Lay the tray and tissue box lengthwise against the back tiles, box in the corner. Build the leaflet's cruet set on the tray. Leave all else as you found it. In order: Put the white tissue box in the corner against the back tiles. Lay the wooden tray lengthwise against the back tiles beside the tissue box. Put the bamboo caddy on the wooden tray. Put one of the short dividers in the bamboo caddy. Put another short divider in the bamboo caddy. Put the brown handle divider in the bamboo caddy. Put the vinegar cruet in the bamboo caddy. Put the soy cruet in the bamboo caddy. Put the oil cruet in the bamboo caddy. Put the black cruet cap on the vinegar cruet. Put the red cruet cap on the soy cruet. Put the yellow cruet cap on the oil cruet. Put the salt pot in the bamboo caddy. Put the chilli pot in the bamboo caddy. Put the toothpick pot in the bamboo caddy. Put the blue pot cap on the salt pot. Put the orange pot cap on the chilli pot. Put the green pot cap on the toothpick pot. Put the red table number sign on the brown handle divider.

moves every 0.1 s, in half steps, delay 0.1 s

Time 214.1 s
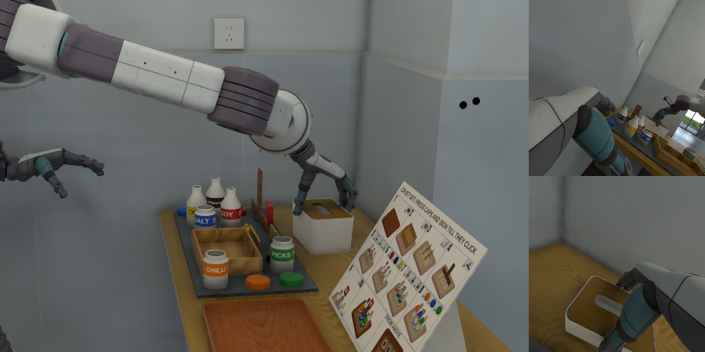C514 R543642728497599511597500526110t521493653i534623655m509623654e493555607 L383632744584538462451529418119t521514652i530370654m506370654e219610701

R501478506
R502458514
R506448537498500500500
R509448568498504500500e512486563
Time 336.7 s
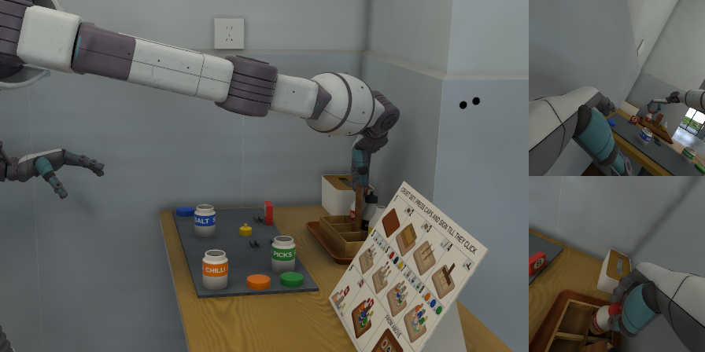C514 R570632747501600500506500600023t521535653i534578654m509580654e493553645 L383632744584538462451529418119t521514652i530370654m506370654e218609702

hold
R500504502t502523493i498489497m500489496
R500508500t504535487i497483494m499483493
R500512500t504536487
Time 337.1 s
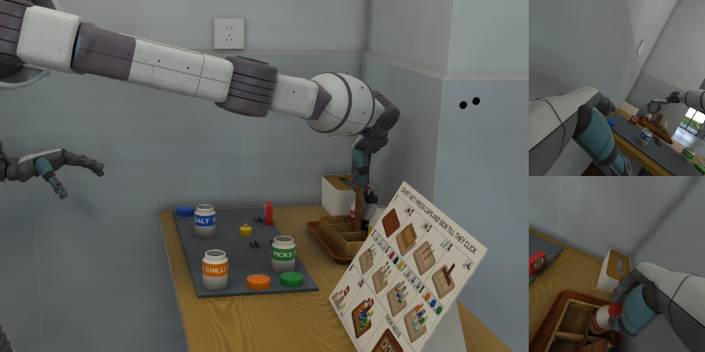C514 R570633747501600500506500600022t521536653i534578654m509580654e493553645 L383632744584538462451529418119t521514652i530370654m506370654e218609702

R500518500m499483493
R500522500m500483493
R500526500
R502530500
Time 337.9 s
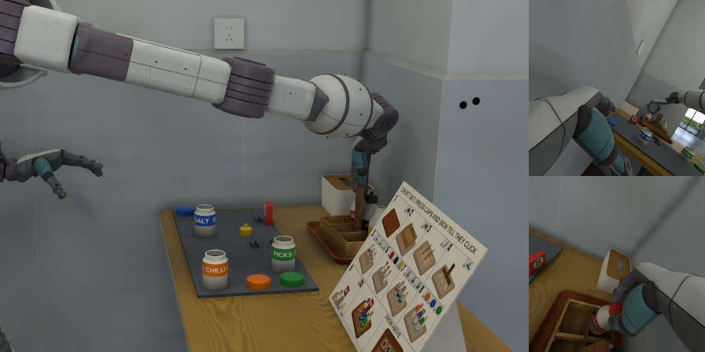C514 R570633747501600501506499600021t521536653i533577654m509579653e493554647 L382632743584538462451529418119t521514652i530370654m506370654e218609702

R502550500
R506508503500500500500 L508502503
hold
hold
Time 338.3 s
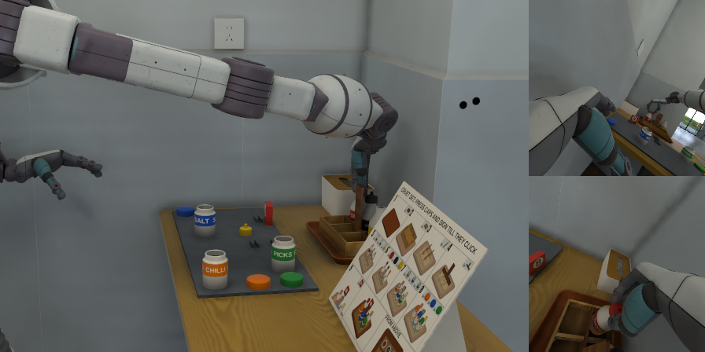C514 R570633747502600501506499600022t521535653i533576654m509579653e493555647 L382633743584538462450528418119t521514652i530370654m506370654e218609702

R504510501
hold
hold
hold
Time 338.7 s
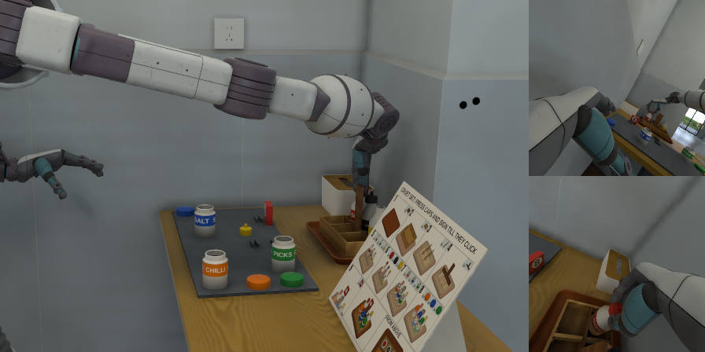C514 R571633747501600501506499600022t522536653i533576654m509579653e493555646 L382632743584538463451529418119t521514652i530370654m506370654e218609702

R502508500t502525492i499490497m499489496
R502504500t500506498i500498499m500497499
Rt500499500i500501500m500501500
hold
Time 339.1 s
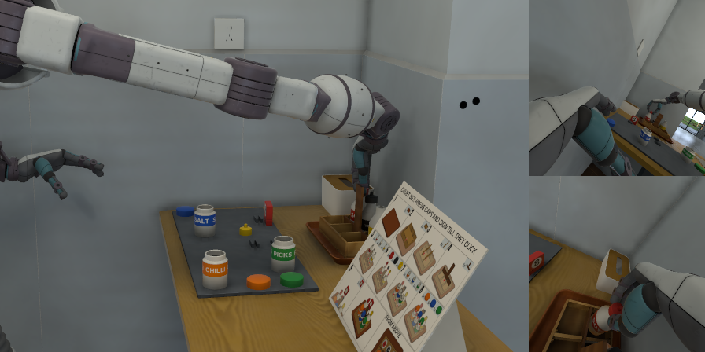C514 R571633747501600501506499600022t522535653i534577654m509580653e493554646 L383632743584538463451529418119t521514652i530370654m506370654e218609702

R500504500t500499500i499501500m500501500
R500498500m500501500
R500478500t500497500i500504500m500504500
R494456499t500493500i500509500m500509500
R466458494500504502500t500490500i500513501m500512501e511468443
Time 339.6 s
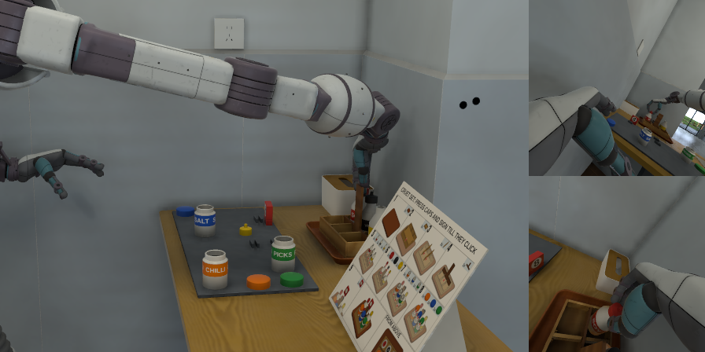C514 R571632747501600501506499600028t521532653i533579654m509582654e493554645 L383632743584538462451529418119t521514652i530370654m506370654e218609702

R431484489498506502500i500511501e512472415
R403512484500508502500m500504501e508480400
R389530484500510502500t500499500m500501500
R385536483500512502500
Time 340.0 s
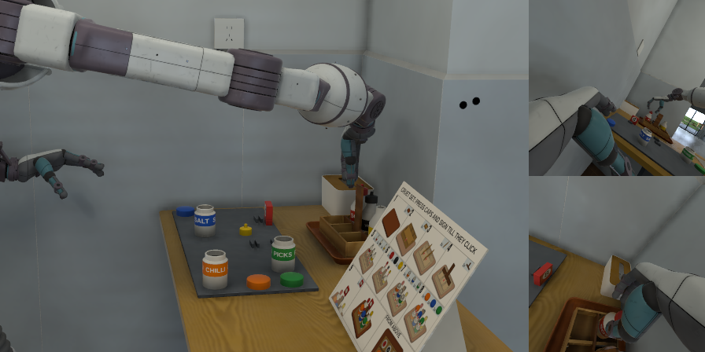C514 R560627746501600500510500600049t521523653i533592655m509593655e496548631 L383632743584538462450529418119t521514652i530370654m506370654e218609703

R385538485500510502500
R387536485502510502500
R387536485502510502500e498488451
R385534485500510502500
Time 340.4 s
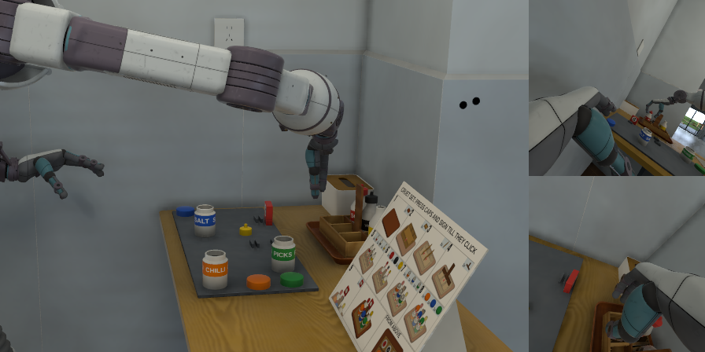C514 R537633742501600500517500599050t521523653i533593655m509593654e496546616 L383632743584538462450529418119t521514652i530370654m506370654e218609703

R387534485500510502500
R387534485500512502500
R387538484500512502500
R389536486500510502500
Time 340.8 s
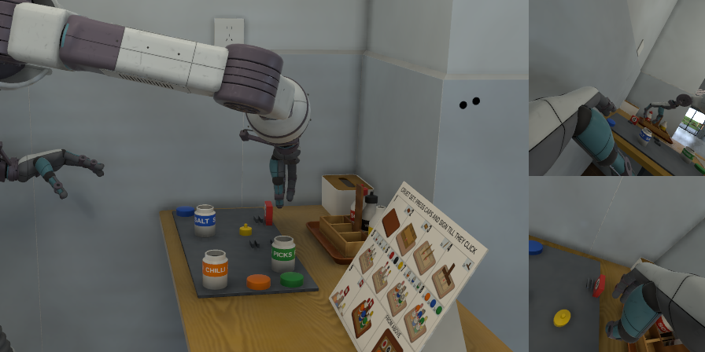C514 R515640739501600500525500597050t521523653i533593655m509593654e495546608 L383632743584538462451529418119t521514652i530370654m506370654e218609703

R399536487500510502500
R428542492e492528497
R462546496e495522505
R488532498
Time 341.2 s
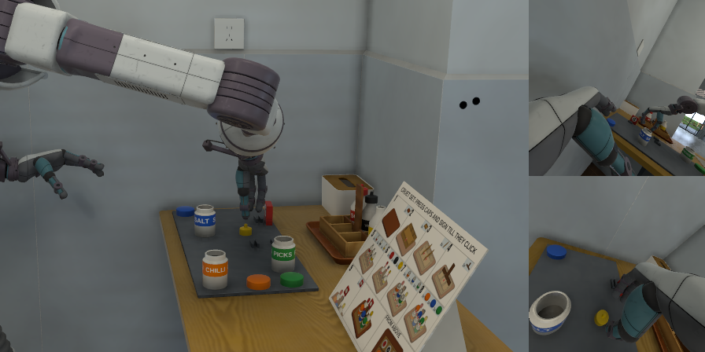C514 R495647736500600500531500595050t521523653i533593655m509593654e493552604 L383632743584538462450529418119t521514652i530370654m506370654e218609703

R496518497
hold
hold
hold
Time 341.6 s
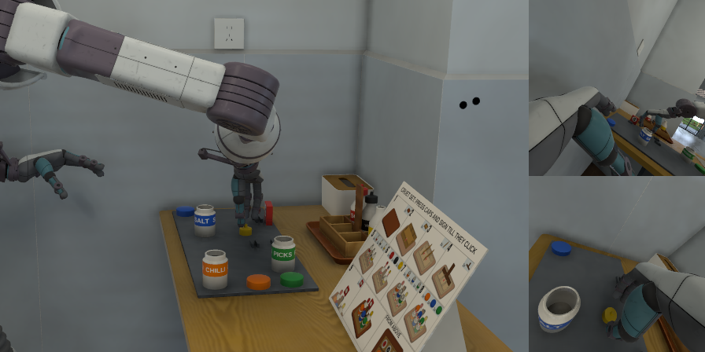C514 R493651736500600500531500595050t521523653i533593655m509593654e493554605 L383632743584538462451529418119t521514652i530370654m506370654e218609703

hold
hold
R500516500500502500500t500504500i500496500m500497500
R500532500t500506500i500495500m500495500
R498542500i500494500
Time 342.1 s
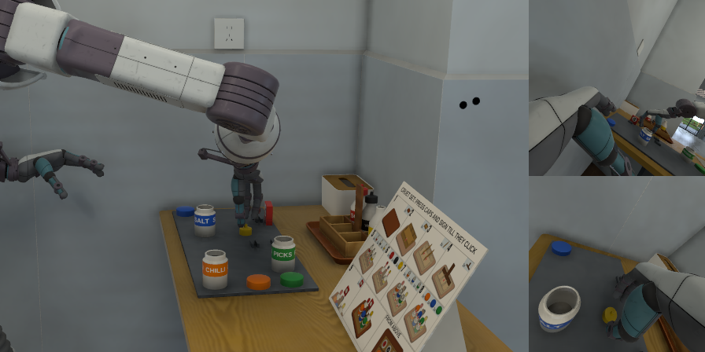C514 R493652736500600500531500595050t521523653i533593655m509593654e493554605 L383632743584538462451529418119t521514652i530370654m506370654e218609703

R500534502t500504500i500494500m500495500
R500522502t500504500i500494500m500495500
Ri500494500m500495500
Rt500504500i500495500m500495500
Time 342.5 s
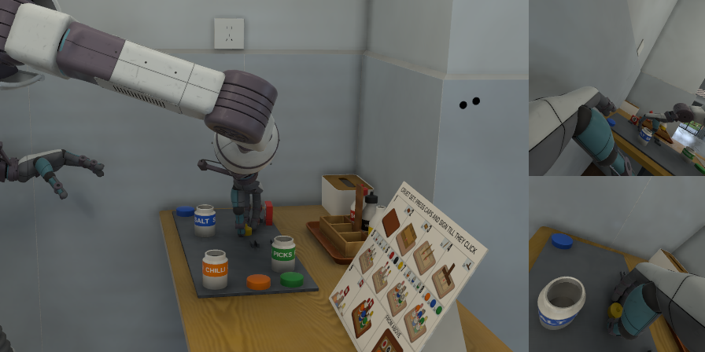C514 R493659737500600500532500595036t522529653i533584655m509587654e492558607 L383632743584538462451529418119t521514652i530370654m506370654e218609703

R498504498t500504500i500494500m500495500
Rt500504500i500493499m500495500
R500504498500500502500t500504500i500493499m500495500
Rt500499500i500492499m500500499
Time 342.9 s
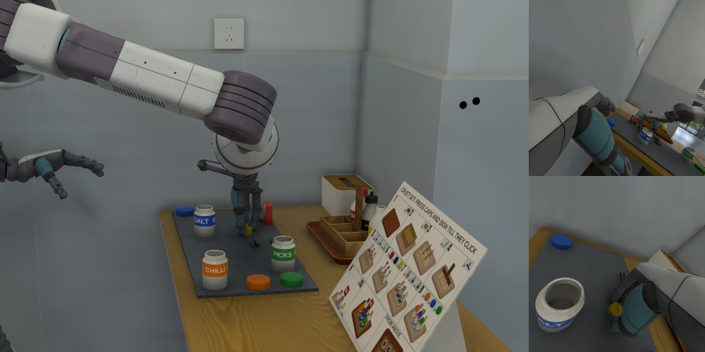C514 R493659737500600500532500595028t522533653i534581655m509582655e492558607 L383632743584538462451529418119t521514652i530370654m506370654e218609703

R500504498t500503499i500498499m500498499
Rt500509498i499497499m500496499
Rt501515496i499495498m500494498
Rt501516496i499494498m500494498
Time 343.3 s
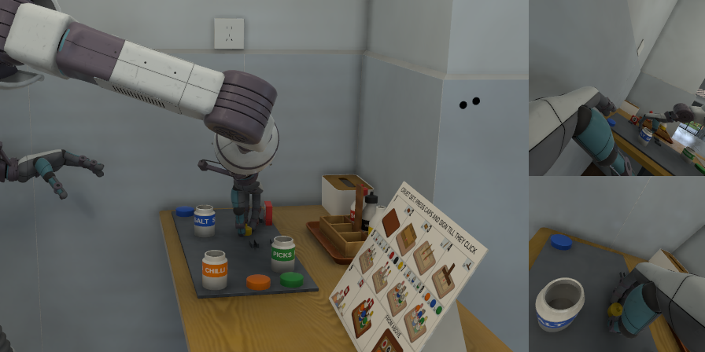C514 R493659737499600500532500595025t521533653i534578655m509580654e492558606 L383632743584538462450529418119t521514652i530370654m506370654e218609703

R502500498i499493498m500493498
R505478497
R512454490
R535436473502502498500m499493497e502456462
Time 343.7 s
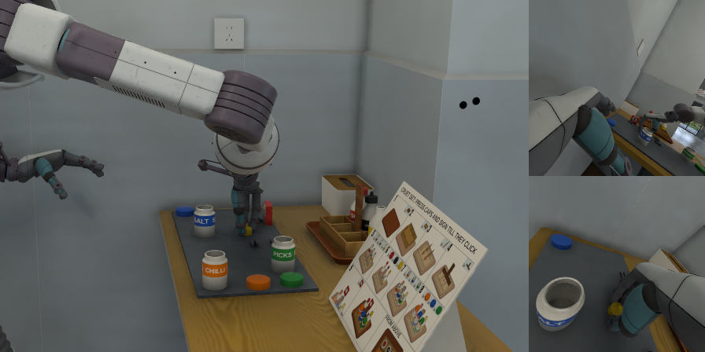C514 R493659736499600500532500595023t522535653i534578655m509580655e492558606 L383632743584538462451529418119t521514652i530370654m506370654e218609703

R559440451505504497500e497452443
R580448434507506497500e493454430
R585458427506506499500e489460429
R591462430506506499500e486464435
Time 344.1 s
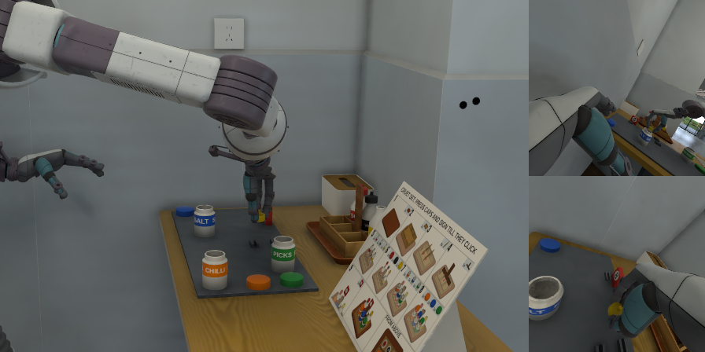C514 R503646728501600503534497594023t522535653i534578655m509580654e492549596 L383632743584538462450529418119t521514652i530370654m506370654e218609703

R594458436507506497500e485466443
R595462441505506497500e487470455
R598464447505506497500e489474466
R604458460507508497500e493476479
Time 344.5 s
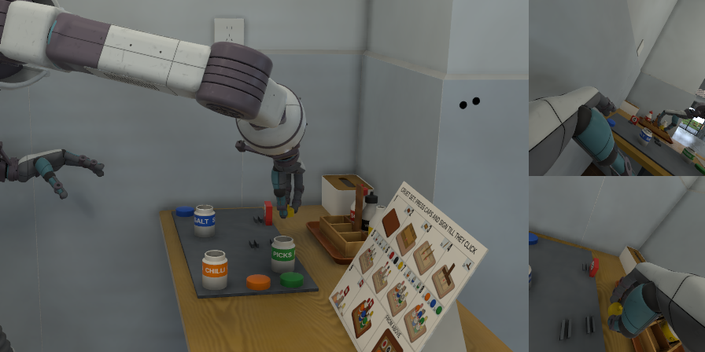C514 R520639717502600507537493593023t522535653i534578655m509580654e489542584 L383632743584538463451529418119t521514652i530370654m506370654e218609703

R606460469507508497500
R609462479507506497500
R611462490507506495500
R611458502507506495500
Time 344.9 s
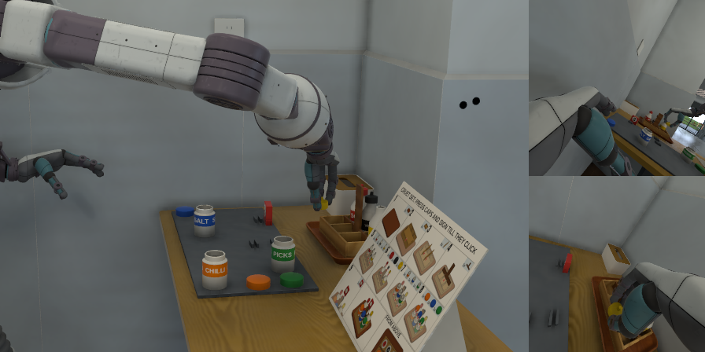C514 R540631709505599511541488590023t522535653i534578655m509580654e488539581 L383632743584538462451529418119t521514652i530370654m506370654e218609703

R610460506505506497500
R610462508505506497500
R606468509507506495500e517506547
R582492507
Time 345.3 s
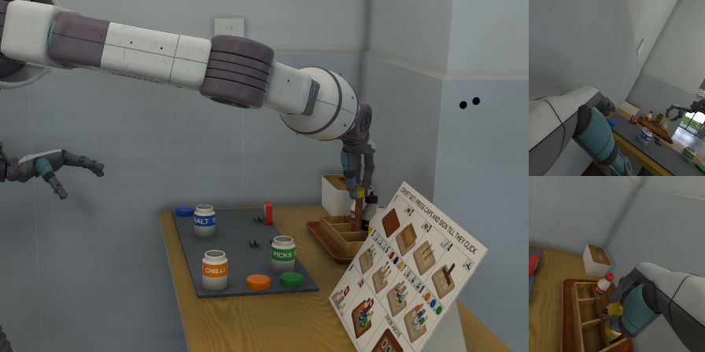C514 R563623709507599515544483588023t522535653i534578655m509580654e491540588 L383632743584538463451529418119t521514652i530370654m506370654e218609703

R554518505503504496500
R524532502
R508526499
R500516498
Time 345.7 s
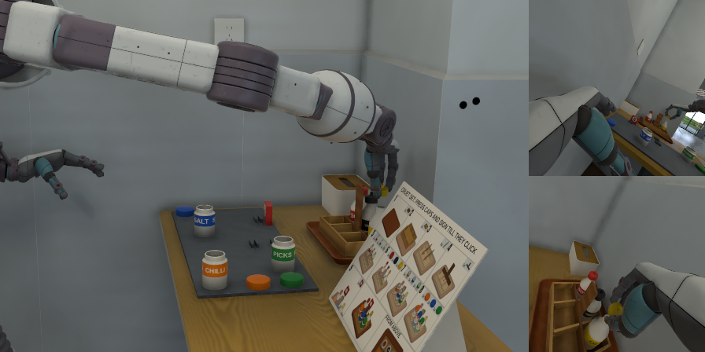C514 R578623711509598518547480586023t522535653i534578655m509580654e493543596 L383632743584538463451529418119t521514652i530370654m506370654e218609703

R500510500
R500508500
hold
hold
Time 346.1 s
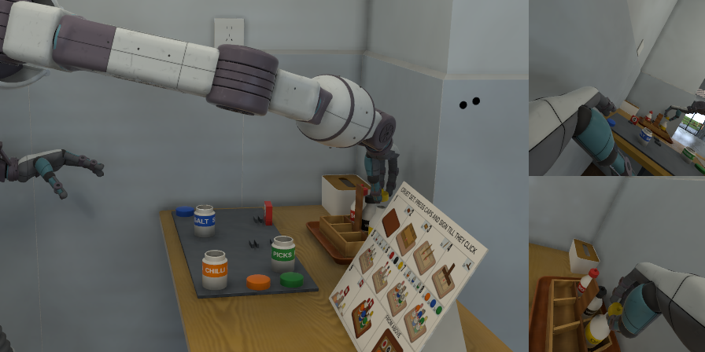C514 R578626711510598518547480586023t522535653i534578655m509580654e493544596 L383632743584538462451529418119t521514652i530370654m506370654e218609703

hold
R495516495502500500500
R493530493502498500500
R495532493
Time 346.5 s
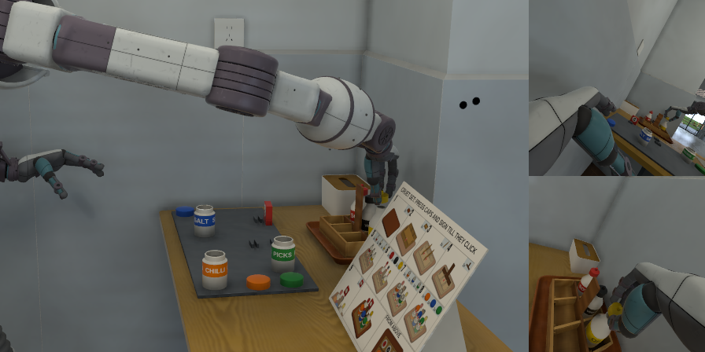C514 R577628710510598518547479586023t522535653i534578655m509580654e492544596 L383632743584538462451529418119t521514652i530370654m506370654e218609703

R500516498
R503508505
R504504511
R504502511498500502500
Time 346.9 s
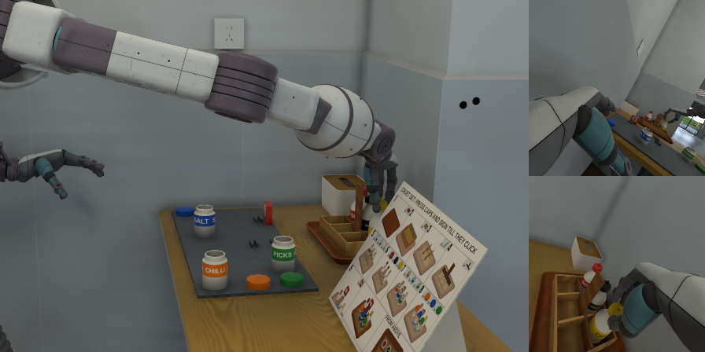C514 R578631710509598519546479586023t522535653i534578655m509579654e492547596 L383632743584538462450529418119t521514652i530370654m506370654e218609703

R503504509493500503500
R503506507487500508500t502514497
R505508507480500511500
R503510505476500512500e516480551
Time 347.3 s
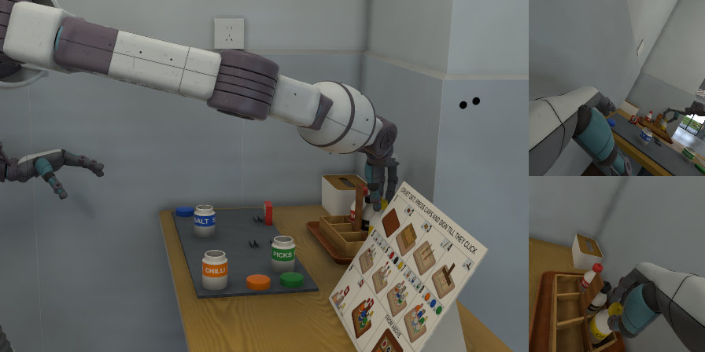C514 R578631712507599515547483587023t522535653i534577654m509579654e493547600 L383632743584538462451529418119t521514652i530370654m506370654e218609703

R503512505478500511500
R502512500485500508500
hold
hold
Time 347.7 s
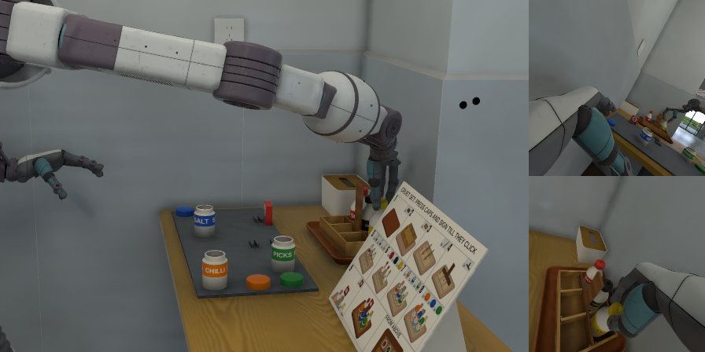C514 R578631712501600502547498588023t522534653i534577654m509578653e495544608 L382632743584538462451529418119t521514652i530370654m506370654e218609703

hold
R500512500
R500508500500500500500
R500500500507500497500
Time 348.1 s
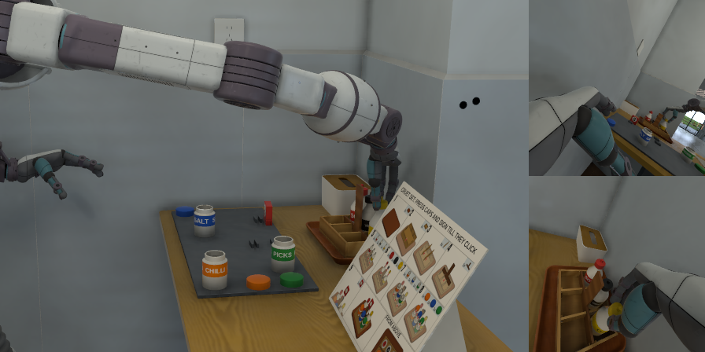C514 R578631712500600501547499588023t522534653i534577654m508578653e495543608 L382632743584538462451529418119t521514652i530370654m506370654e218609703

R501492496513500492500
R497486493524500488500
R497482493524500488500
R497488493518500491500
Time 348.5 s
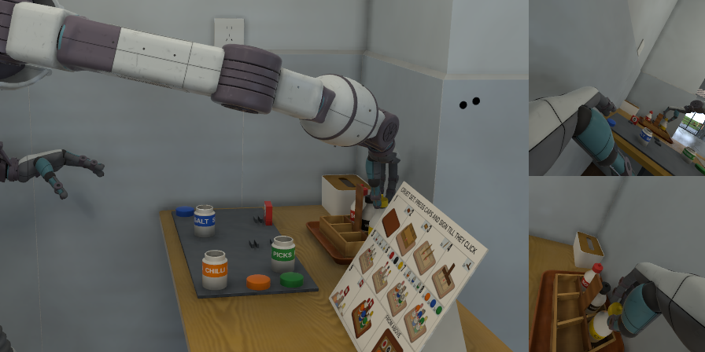C514 R578630712505599510547489588023t522534653i534577655m509579654e494544602 L383632744584538462450529418119t521514652i530370654m506370654e218609703

R498492500509500495500
R500500502
hold
hold
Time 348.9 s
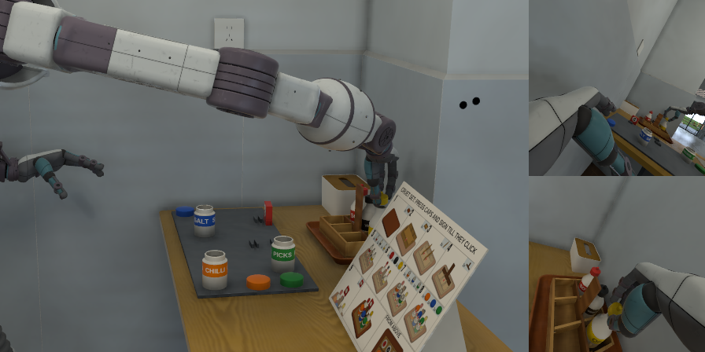C514 R578628712509598518546480586023t522534653i534577655m509579654e493545597 L383632743584538462451529418119t521514652i530370654m506370654e218609703

Rt500515496
hold
hold
R495508491
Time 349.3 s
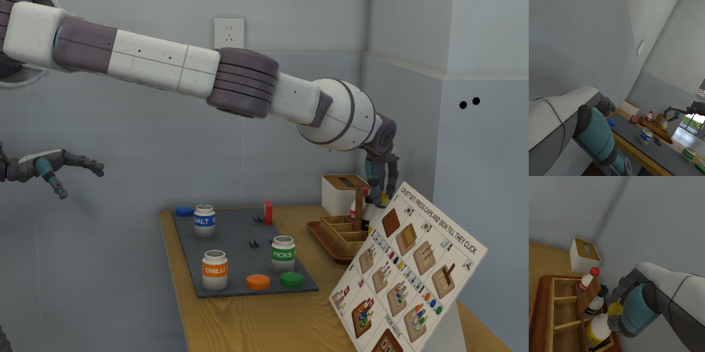C514 R578628712509598518546480586023t522535653i534577655m509579654e493545597 L383632743584538462451529418119t521514652i530370654m506370654e218609703

R494514485502500500500
R494516485
R499512494
R503508507
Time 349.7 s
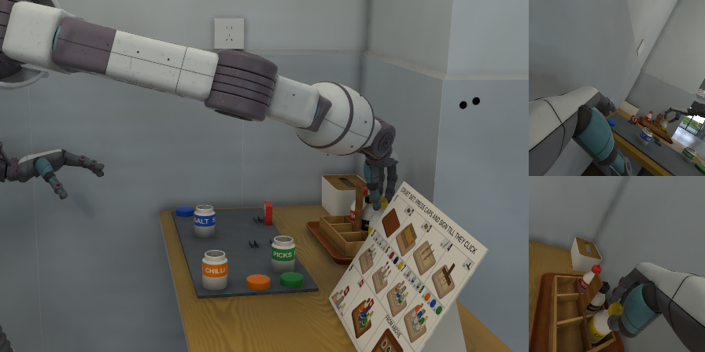C514 R577630709509598519546479586023t522535653i534577655m509579654e492546595 L383632743584538462450529418119t521514652i530370654m506370654e218609703

R508504513
R506502513496500501500
R503504509491500503500
R503504507487500506500
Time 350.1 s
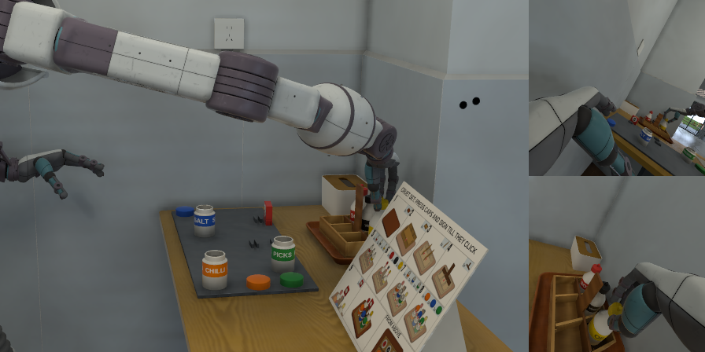C514 R578631711509598518546480586023t522535653i534577655m509579654e492547598 L383632743584538462451529418119t521514652i530370654m506370654e218609703

R503506505480500511500e513482543
R503506505478500513500
R503504505478500511500
hold
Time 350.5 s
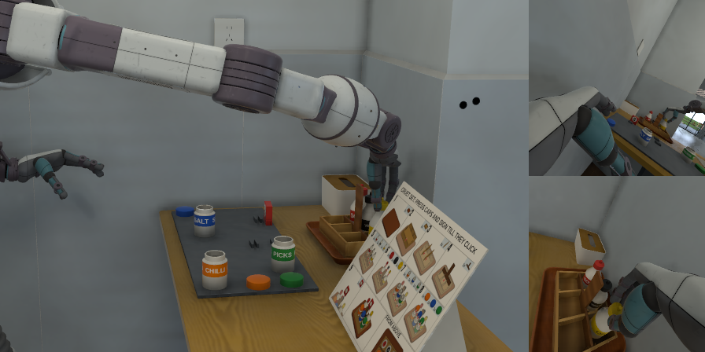C514 R579632712502600505547495588023t522535653i534577655m509579654e495544605 L383632743584538463451529418119t521514652i530370654m506370654e218609702

R500500500493500503500
hold
R500500500
hold
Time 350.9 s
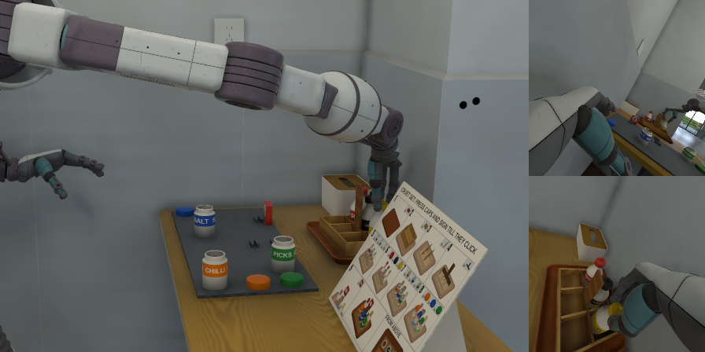C514 R579632711500600500547500588023t522535653i534577655m509579654e495544609 L383632743584538462451529418119t521514652i530370654m506370654e218609702

hold
Rt501518495i498491497m500492498
R500506500t502529490i497485495m500487495
R500510500t503536486i497482493m500484493
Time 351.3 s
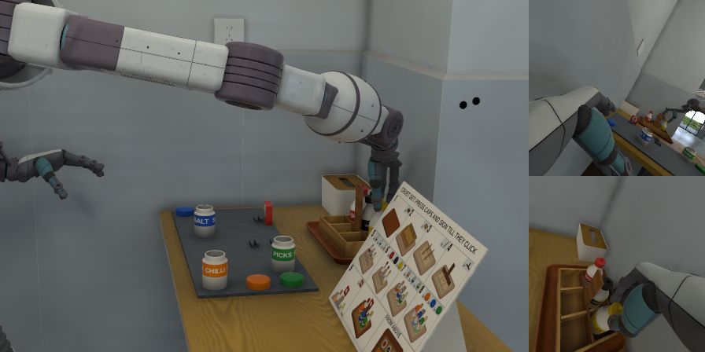C514 R579632712500600500547500588023t522535653i534577655m509579654e495544609 L383632743584538462451529418119t521514652i530370654m506370654e218609702

R500514500m499483493
R500518500t503536486i497481493
R500524500500500500500
R500528500
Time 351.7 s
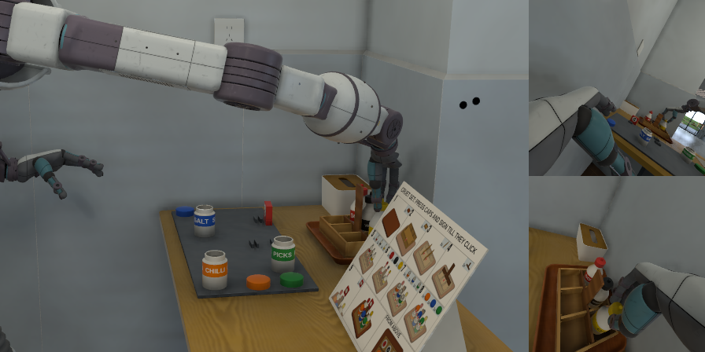C514 R579633712500600500547500588021t522536653i534577654m508579654e495544609 L382632743584538462451529418119t521514652i530370654m506370654e218609703

R500532500
R500536500
R500540498
R502544498
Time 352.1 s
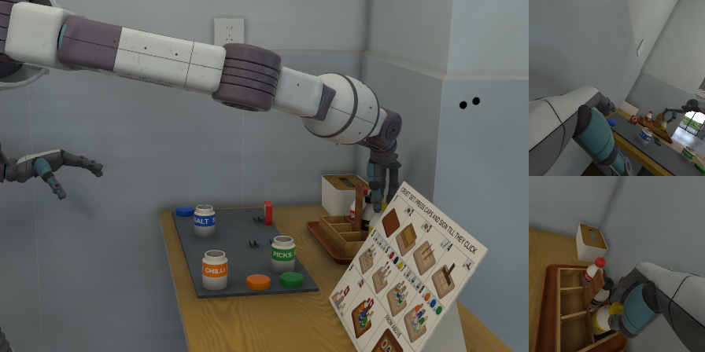C514 R578633712501600501548499588021t521536652i534576654m508579654e495545610 L382632743584538462451529418119t521514652i530370654m506370654e218609703

R502548498
R506508501500500500500 L508502501
hold
hold
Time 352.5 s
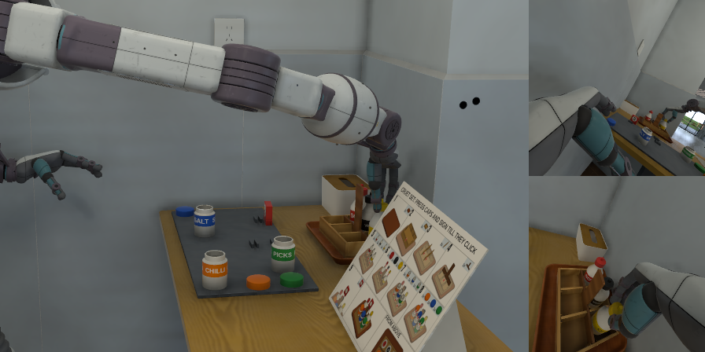C514 R578633712501600501548499588021t521536652i534576654m508579654e495545609 L382633743584538462450528418119t521514652i530370654m506370654e218609703

L504496503
hold
hold
R504508501t503531489i497485495m500485494
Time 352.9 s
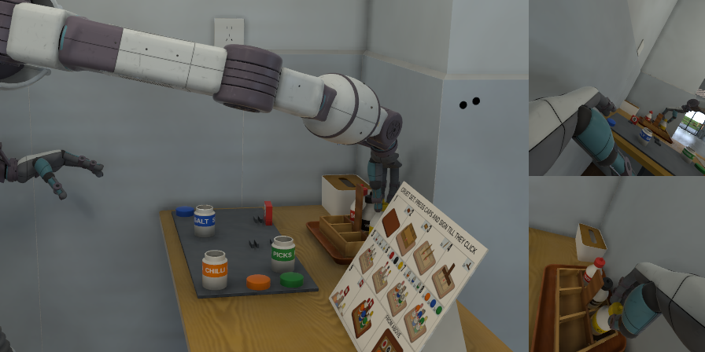C514 R579633712501600501548499588021t521536652i534576654m508579654e495545609 L382632743584538462451529418119t521514652i530370654m506370654e218609703

R504504501t501513497i499494498m500494498
Rt500499500i500501500m499500500
Rm500501500
R500504500
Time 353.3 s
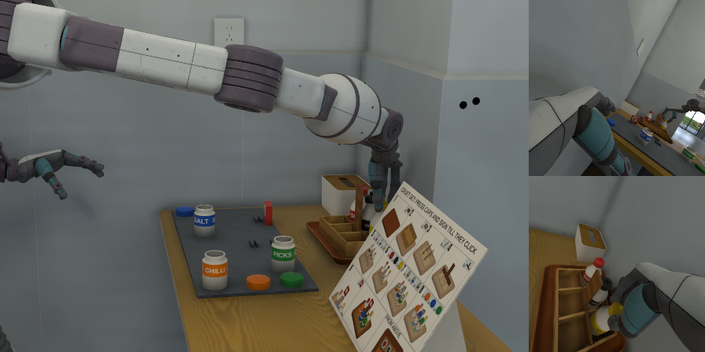C514 R579633712501600501548499588024t521534653i534578654m508580654e495545609 L383632743584538462451529418119t521514652i530370654m506370654e218609703

R500500500t500500499i500501500m500501500
R500476500t500499500i500502500m500502500
R500448502t500495500i500508500m500506500
R491414503t500491501i499512500m501510500e503454480
R475408502t500489500i500513500m501512500
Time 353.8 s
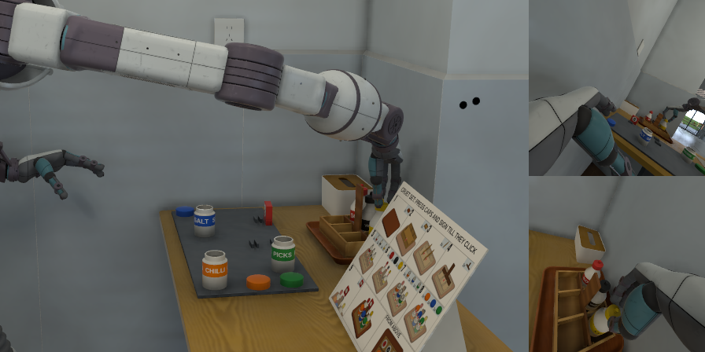C514 R579630712501600501548499588028t521532652i534579654m508582654e495543607 L383632743584538462451529418119t521514652i530370654m506370654e218609703

R442438509500492500500t500489500i500512500m501512500
R406486515500486502500i500508500
R385522522500482502500i500505500
R383524521502484502500e490496462
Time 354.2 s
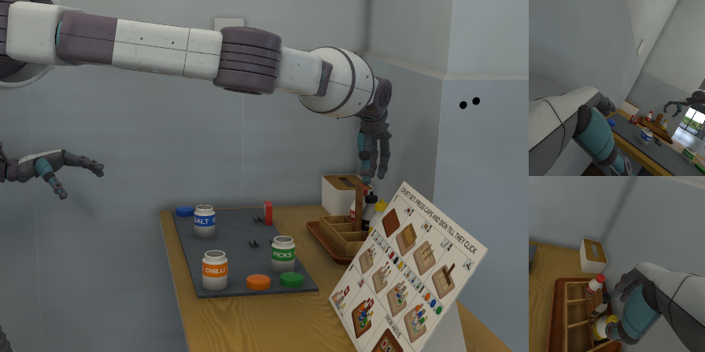C514 R572615713501600501545498589054t521521653i534595654m509595654e494536600 L383632743584538462451529418119t521514652i530370654m506370654e218609703

R381528521502484502500e491496468
R383526523502484500500e492498474
R381530523500482502500e493506481
R383526521502484502500e495506483
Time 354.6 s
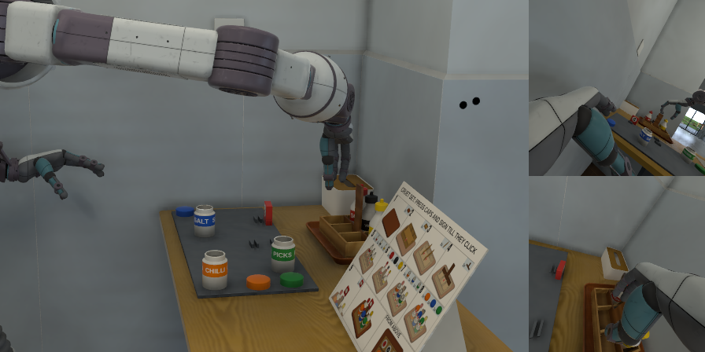C514 R546620718501600502534498594059t521518653i534598654m509598654e493535593 L383632743584538462450529418119t521514652i530370654m506370654e218609703

R383526521502484502500e496506487
R381528521502484502500e497508493
R383524523502484500500e498508500
R383526521502484500500
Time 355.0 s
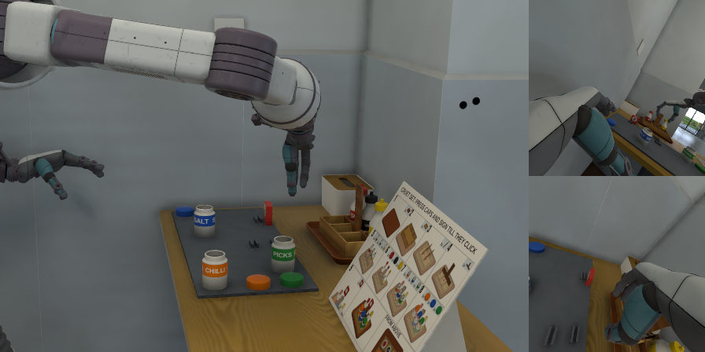C514 R525625722501600503524497597059t521518653i534598654m509598654e492536590 L383633743584538462450529418119t521514652i530370654m506370654e218609703

R381530521500484502500
R383528521500484502500
R383524523502484500500
R383524523502484500500e505518521
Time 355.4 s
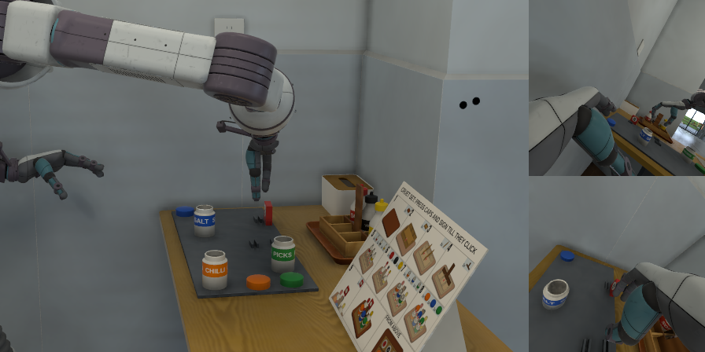C514 R499630726500600503512496599059t521518653i534598654m509598654e492539591 L383632743584538462450529418119t521514652i530370654m506370654e218609703

R385524522502484502500e506518525
R391522521502484502500e505522529
R410520516502486502500e504522525
R435514512500490500500
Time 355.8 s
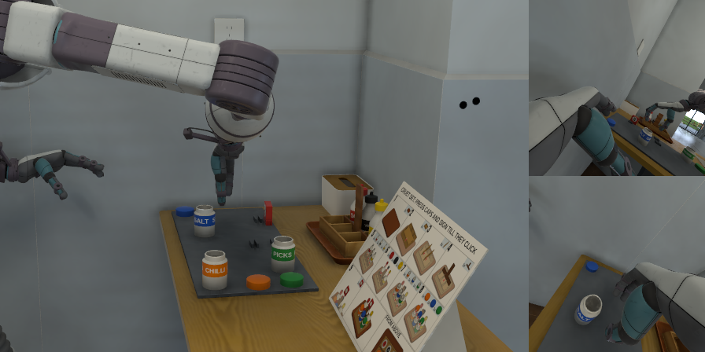C514 R476635731500600505501495600059t521518653i534598654m509598654e493543596 L383632743584538462450529418119t521514652i530370654m506370654e218609703

R466508507
R485504504
hold
hold
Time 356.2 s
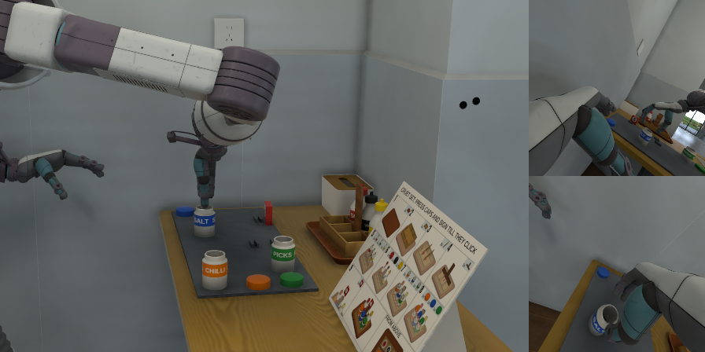C514 R467637732500600505497495600059t521518653i534598654m509598654e493546599 L383632743584538462451529418119t521514652i530370654m506370654e218609703

hold
R498516500502500500500t500503500i500498500m500498500
R496532499t500506500i500495500m500495500
R494542499
